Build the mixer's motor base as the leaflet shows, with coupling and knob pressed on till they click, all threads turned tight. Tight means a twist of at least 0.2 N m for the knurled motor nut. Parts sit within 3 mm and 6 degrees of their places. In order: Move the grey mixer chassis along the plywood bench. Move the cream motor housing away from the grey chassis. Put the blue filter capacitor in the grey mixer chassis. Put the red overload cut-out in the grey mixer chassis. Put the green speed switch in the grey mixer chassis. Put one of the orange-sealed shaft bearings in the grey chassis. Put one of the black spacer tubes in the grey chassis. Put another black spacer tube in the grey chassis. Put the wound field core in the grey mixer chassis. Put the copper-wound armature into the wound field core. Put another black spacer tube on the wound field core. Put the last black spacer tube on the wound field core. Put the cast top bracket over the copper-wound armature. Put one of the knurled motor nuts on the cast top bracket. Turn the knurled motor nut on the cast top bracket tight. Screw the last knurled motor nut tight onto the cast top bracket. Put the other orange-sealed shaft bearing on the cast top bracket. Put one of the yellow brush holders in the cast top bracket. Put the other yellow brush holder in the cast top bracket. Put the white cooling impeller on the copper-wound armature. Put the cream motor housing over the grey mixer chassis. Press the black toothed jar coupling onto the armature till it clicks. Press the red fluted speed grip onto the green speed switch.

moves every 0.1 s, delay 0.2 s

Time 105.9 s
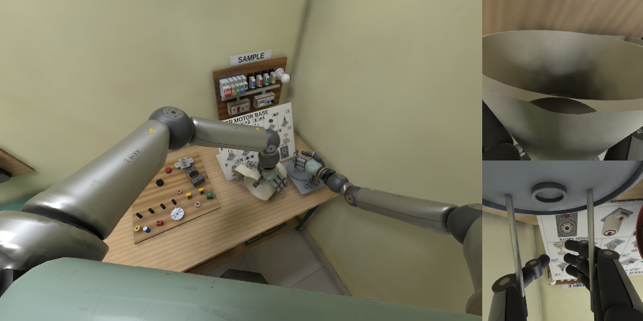C551 R568661389459526587409500458021t500471641i523513643m500509643r477511643e618589274 L527671359511596526426491566126t500596630i523409636m500410636r477409636e454567325 E507551

Li500498499m500506504r500505504
Lm500506504r500506504
Lm500505503r500506504
Lm500501500r500506504
Li500499499m500499499r500506503
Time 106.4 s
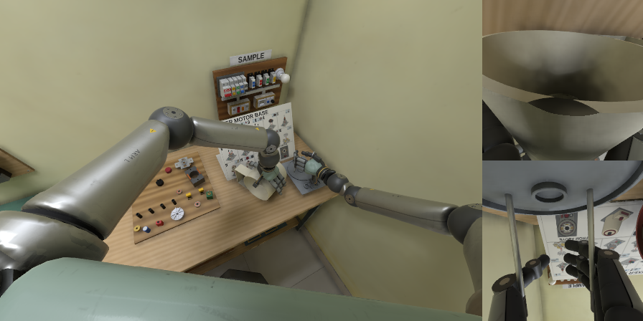C551 R568661389459526587409500458021t500471641i523513643m500509643r477511643e618589274 L527671359511596526426491566126t500599628i523405634m500417642r477417641e454567325 E507551

Lr500507503
Lt500496503i500501501m500503502r500504502
Lm500503502r500502501
hold
Lr500503501
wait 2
L498497498
L498493497e501495500
L497491496e500492501
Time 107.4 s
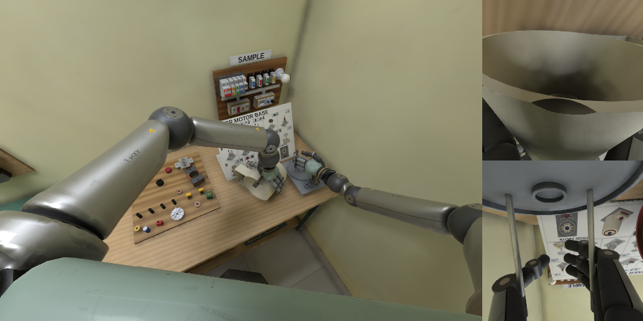C551 R568661389459526587409500458021t500471641i523513643m500509643r477511643e618589274 L527671359512596526426491566126t500597629i523406634m500419642r477423644e454567325 E507551

L497492496i500501500m500502500r500502501e500494501
L498495497t500498502i500502501m500502501r500503502e500500500
Lt500497503m500502501
Lt500501500i500500499m500499500r500505501
Lt500498502i500503502m500502502r500499500
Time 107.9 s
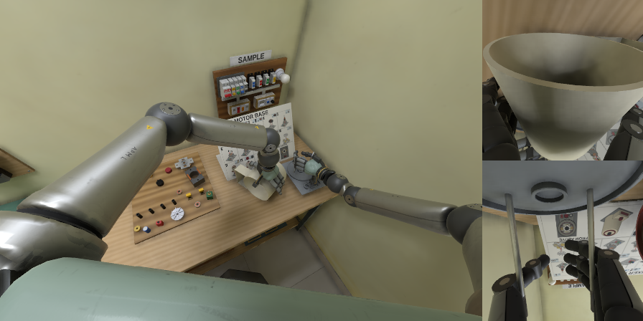C551 R568661389459526587409500458021t500471641i523513643m500509643r477511643e618589274 L527669358512596526426491566126t500595631i523407635m500421643r477425646e453565326 E507551

Lt500496504i500504502m500503502r500499500
Lt500495504i500505504m500505503
Lt500494505i500505504m500506502
Lt500493505i500505504m500505501
Lt500493505i500506504m500499500
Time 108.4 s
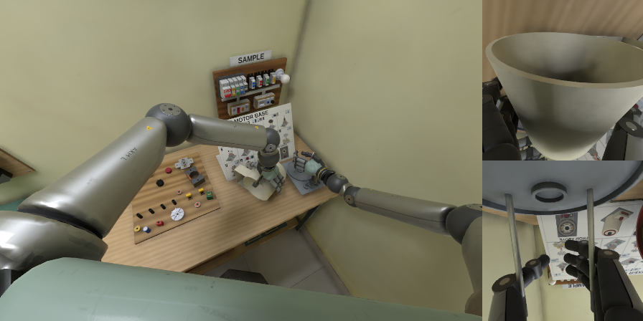C551 R568662389459526587409500458021t500471641i523513643m500509643r477511643e618589274 L527669358512596526426491566126t500592635i523411637m500424646r477425646e453565326 E507551

Lt500499501i500507504m500499500
Li500506504
Li500506503m500500499
Li500505503
Lt500499500i500506503m500499500
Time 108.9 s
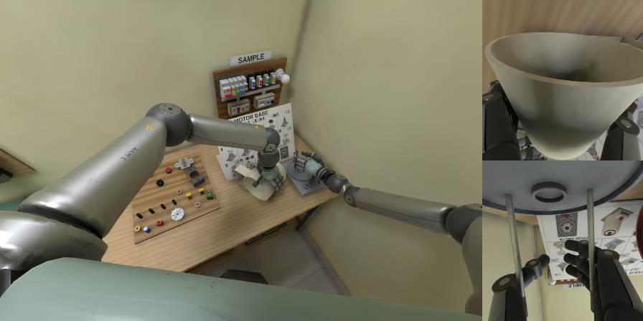C551 R568662389459526587409500458021t500471641i523513643m500509643r477511643e618589274 L527669358511596526426491566126t500588638i523420643m500424646r477425646e453565326 E507551

Lt500488506i500502501m500501501r500504502
hold
Li500502500
Lt500494503i500504501r500504501
Lr500505502
Lm500502501
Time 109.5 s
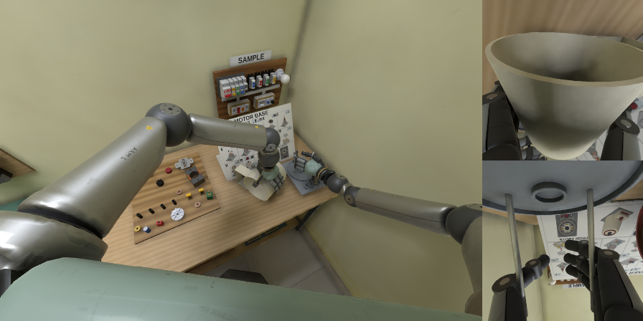C551 R568662389459526587409500458021t500471641i523513643m500509643r477511643e618590274 L527669358512596526426491566126t500582641i523423645m500424645r477426647e453565326 E507551

hold
Li500504502m500503501r500506502
hold
Lt500494503i500505502m500504501r500507502
Lt500492504m500504501r500507502
hold
Lt500491505i500505503m500504502r500508503
hold
Lt500489505i500507503m500506502r500509503
L499500498
Lt500487506i500509503m500507502r500510503
hold
Lt500486507m500507503r500511504
R499494498
R499488498 L499500497t500484507i500509503m500508503r500512504
R500478499 L499500496
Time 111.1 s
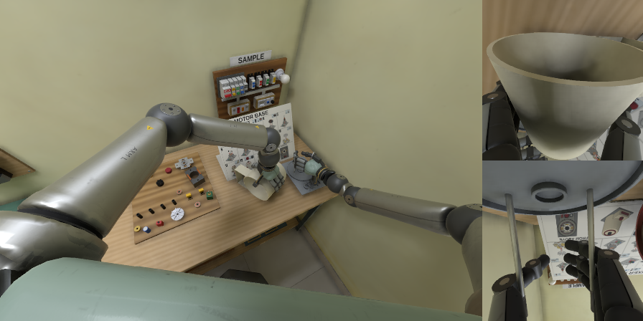C551 R568661389459527587409500458021t500471641i523513643m500509643r477511643e618589274 L527669358511596526426491566126t500583640i523425646m500426646r477427647e453565326 E507551

R501467500 L500500495t500483507i500510503m500510503r500514503
R504460500 L501500493t500482507m500511503r500514504
R508456500 L502500491500501499500i500511504r500515504
R510458499 L504500491500502499500t500480508m500511504
R512458499e513475492 L505500491500504500500
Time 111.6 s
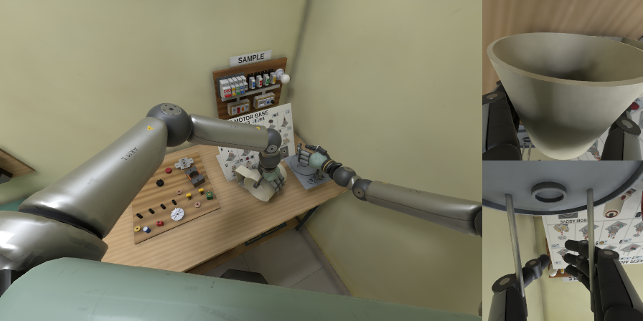C551 R569647389459526587409500458021t500471641i523513643m500509643r477511643e624582271 L527669357511596526426491567126t500583640i523426646m500427646r477428647e454565326 E507551

R511460500e511477492 L506500490500506500500t500479508i500512504m500512504r500516504
R511463501e509481492 L506500489500508499500
R508469500e506486495 L507500489500509499500t500477509i500513504m500513504r500517505
R506472500e505488495 L508500489499511499500
R505479499e503490498 L510500489499512499500t500475509i500513504m500514504r500517505
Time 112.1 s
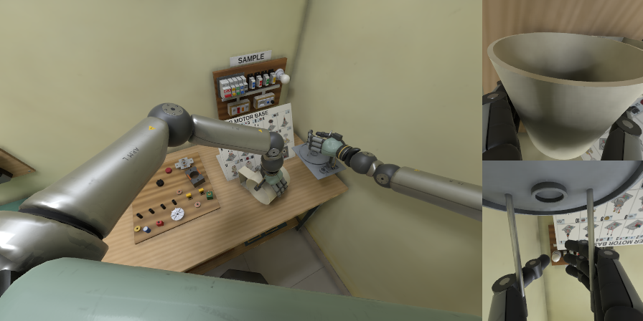C551 R576627389459527587409500458021t500471641i523512643m500509643r477511643e631570265 L530669353514596525433490574126t500583640i523426646m500427647r477429647e455565326 E507551

R503487498e501493501 L510500490500513499500
R501491499e500496502 L509500491500515499500t500473509i500514504m500515504r500519504
Re499498503 L508500492499516500500
R499496499 L508500492499517500500t500472510i500515505m500516505r500520505
L508500493500518499500
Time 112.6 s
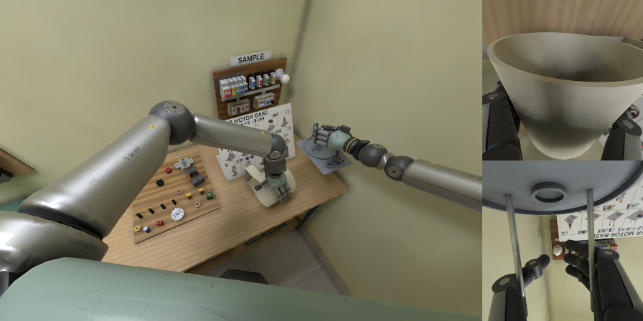C551 R578620389459527587410500457021t500471641i523512643m500509643r477511643e633566262 L535668348519596521453490588126t500582640i523426646m500427647r477429648e456563326 E507551

L507500495500518499500t500470510i500516505m500517505r500521505
L507500496499518500500
L507500497499518500500t500468510i500517505m500519505r500522505
L507500499500519500500
L506500501500519500500t500467510i500519505m500520505r500524505
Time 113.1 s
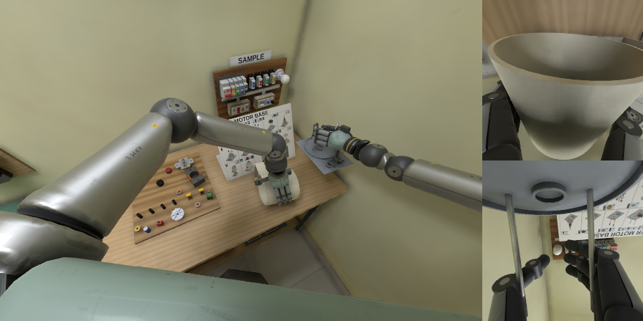C551 R578620389459527587410500457021t500471641i523513643m500509643r477511643e633566262 L540669346525596513483491598126t500582640i523426646m500427647r477429648e457562326 E507551

L504500502500518500500
L504500502500518499500t500465510m500521505r500525505
L504500502500518500500
L505500502500517500500t500463510i500520505m500522505r500526505
L505500501500516500500
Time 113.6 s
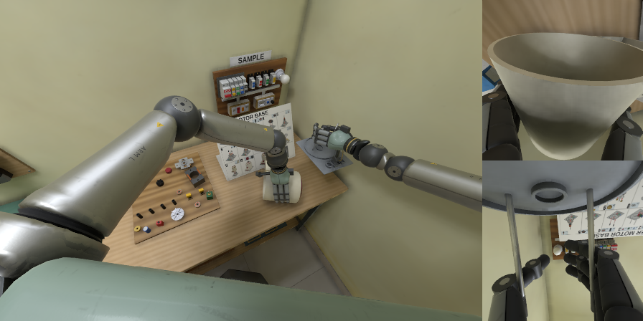C551 R578620389459527587410500457021t500471641i523513643m500509643r477511643e633566262 L543669347528596504516491598126t500582641i523427646m500428647r477429648e460560325 E507551

L504500501500515500500t500462510i500522505m500523505r500528505
L503500501500514500500t500461510m500524505
L502500500500512500500
L502500500500511500500t500459511i500522506r500529506
L502500500500510500500
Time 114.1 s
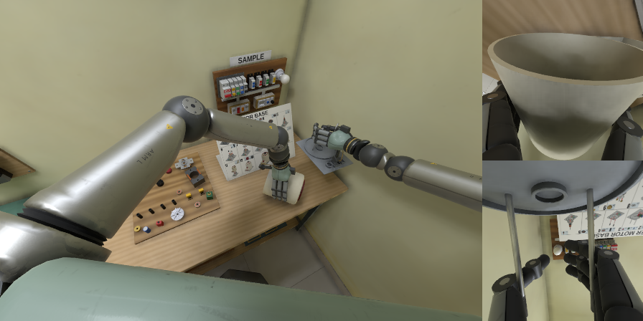C551 R578620389459527587410500457021t500471641i523513643m500509643r477511643e633566262 L546669349528596496543491590126t500582640i523427646m500428647r477429648e465559323 E507551

L502500499500509500500
L501500499500506500500e508509497
L500500499500504500500
L499500499500503500500
L499500498
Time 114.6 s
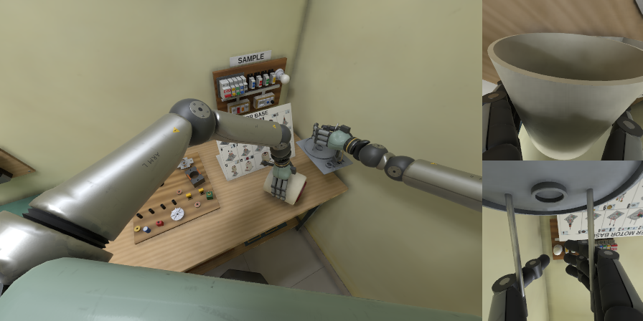C551 R578620389459527587410500457021t500471641i523513643m500509643r477511643e633566262 L547669349527596492555491583126t500582640i523427646m500428647r477429648e469560322 E507551

hold
Lt500460510m500525505
hold
Lt500477508i500513504m500515504r500518504
Lt500496502i500502501m500502501r500503501
L499500498t500501500i500499500m500499500r500499500
hold
Lt500499501i500500501m500499500r500500499
Lt500499501i500499500r500500499
Lt500502500i500497499m500497499r500496498
Lt500502499i500494496m500493496r500490495
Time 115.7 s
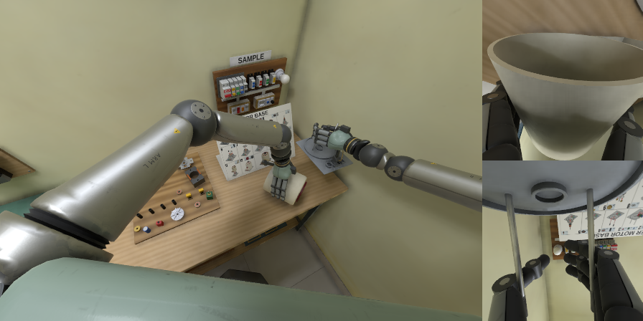C551 R578620389459527587410500457021t500471641i523513643m500509643r477511643e633566262 L547669349527596492557491582126t500586639i523424645m500426646r477427647e469560322 E507551

Lt500502498i500491493m500490494r500488493
Lt500503496i500489492m500489492r500487491
Lt500506494i500490493m500489492r500488492
Lt500506495i500494496m500493495r500493495
Lt500503498m500496497r500497498
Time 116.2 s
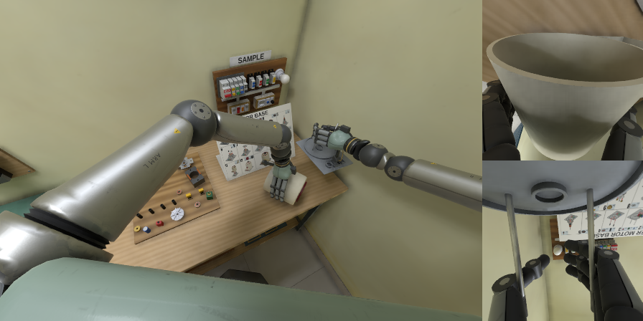C551 R578620389459527587410500457021t500471641i523513643m500509643r477511643e633566262 L547669349527596492557491582126t500589636i523415639m500416641r477416640e469561322 E507551

hold
L498496499t500499501
L496490499
L493481500t500499501
L490470501
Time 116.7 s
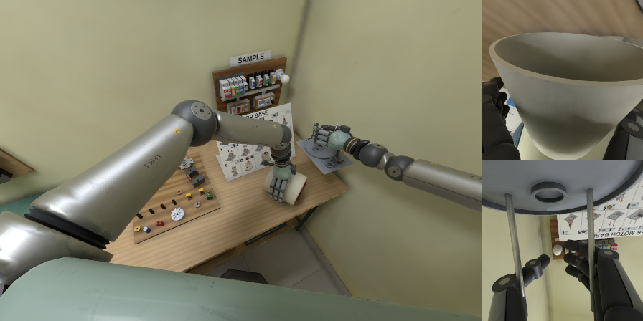C551 R578620389459527587410500457021t500471641i523513643m500509643r477511643e633566262 L547669349527596491557491582126t500594633i523409636m500409636r477409635e469560322 E507551

L488463502
L488464501
L490470500
L492476501
L494481500
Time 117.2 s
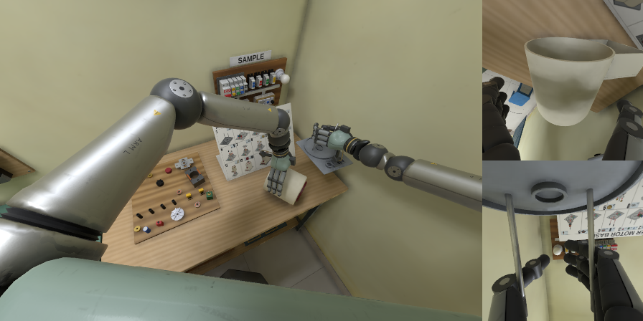C551 R578620389459526587410500457021t500471641i523513643m500509643r477511643e633566262 L543654350527596492557491582126t500593633i523409636m500409635r477409635e462549325 E507551

L496487499
L497493499
hold
L498498499
hold
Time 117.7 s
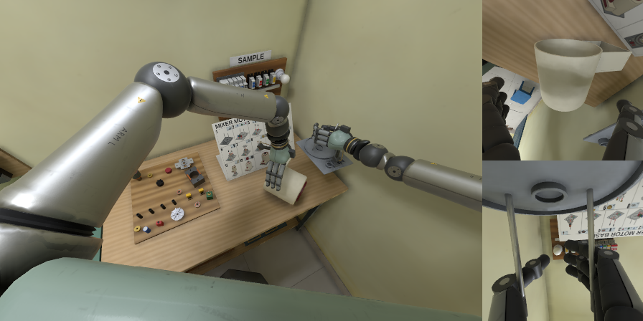C551 R578620389459527587410500457021t500471641i523513643m500509643r477511643e633566262 L541645351527596492557491582126t500593634i523409636m500409635r477409635e458544325 E507551

hold
Lt500499501
Lt500496503i500497499m500504503r500497499
Lt500490507m500509507r500494498
Lt500486509i500490495m500514509r500495498
Lt500486509i500494497m500513509r500493496
Li500496497m500509505r500494496
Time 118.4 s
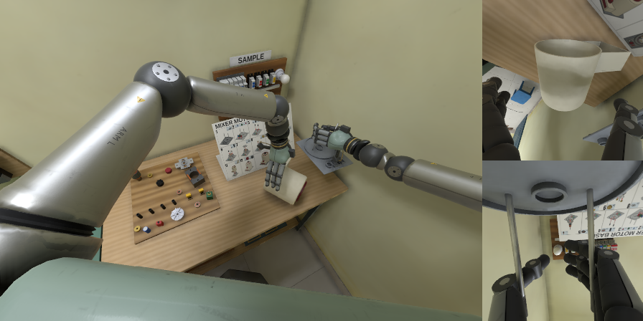C551 R578620389459527587410500457021t500471641i523513643m500509643r477511643e633566262 L540645351527596491557491582126t500587638i523406634m500414640r477404634e458544325 E507551

Li500498498
Li500497498
Li500497498
L496499497t500497500i500497497m500503500
L489500495t500494500m500507500
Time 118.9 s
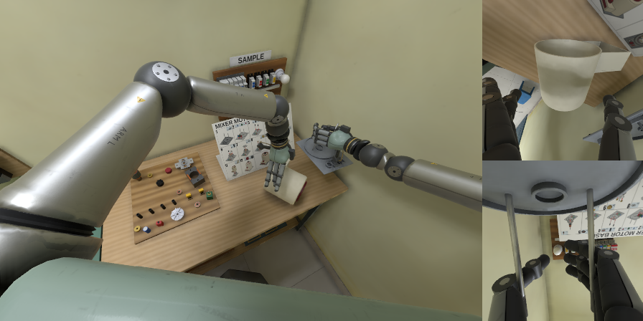C551 R578620389459527587410500457021t500471641i523513643m500509643r477511643e633566262 L541645351527596491557491582126t500576645i523400631m500426646r477398630e458544325 E507551

L478501492500499501500t500491500m500509500
L464503487501499502500t500490500m500510500
L454505484501500503500t500490499m500510500
L450506482500500503500t500492499m500510500
R496497497 L450506482500499503500t500494499m500511500
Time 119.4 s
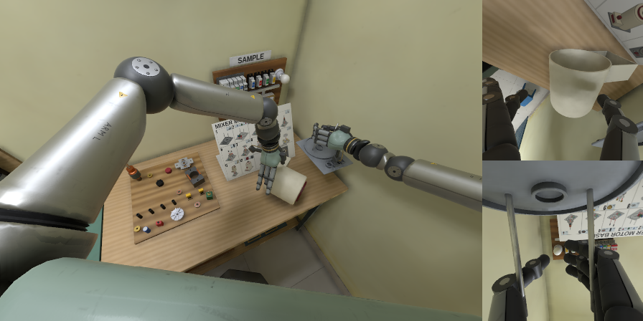C551 R578620389459526587410500457021t500471641i523513643m500509643r477511643e633566262 L529646347525597493556492582109t500565646i523401632m500438647r477398630e449542326 E507551

R490497494 L449506482500499503500t500494500m500511500
R480497488 L449506481500499503500t500493500m500511500
R468497482 L450506481500500503500t500492500m500511500e465495495
R459497478e498502505 L449507482500500503500t500491500m500512500e466495494
R455497476e496502508 L449506482501499503500t500491500m500512500e466497492
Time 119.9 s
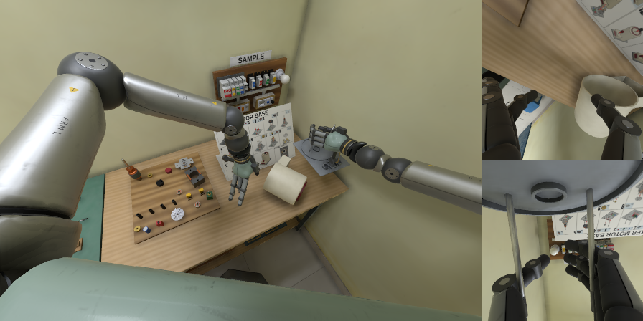C551 R573619386459527587410500457021t500471641i523512643m500509643r477511643e633566261 L502650338520598493556494583083t500555645i523401632m500454647r477398630e427540327 E507551

R455498476e495504509 L450506482501499503500t500491500m500512500
R455498476498499500500e494506510 L450507482500499503500t500491500m500512500e462504488
R456498476e493507512 L450506482500499503500t500491500m500511500e455516485
R455497476499499499500e491507515 L449506482500500503500t500491500m500505500e453521481
R454498476e489509517 L449507482500500503500t500490500m500504500e458515479
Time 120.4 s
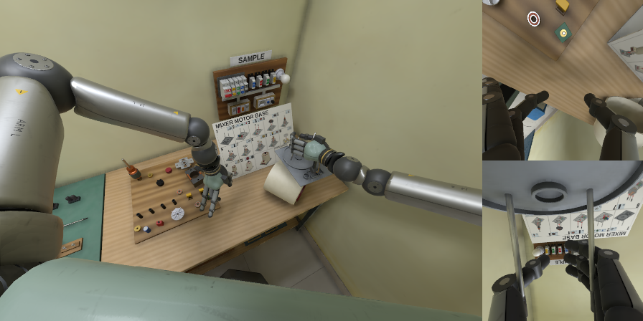C551 R550619374459527587410500457021t500471641i523512643m500509643r477511643e632568264 L476654330515599495554496584054t500543645i523401632m500472647r477398630e407539321 E507551

R455497476e487511519 L449507482500499503500t500489500e457515476
R456498476498499499500e485513519 L451507482501499503500t500488500m500502500e459514473
R456499475e482515520 L451507482501499503500t500497499m500505499e460516468
R456498475e479516522 L450506481500499504500t500486496i500499499m500522492r500502501e463514464
R456498475e475519523 L450506481500499504500t500497500i500497497m500499500r500500499e466509463
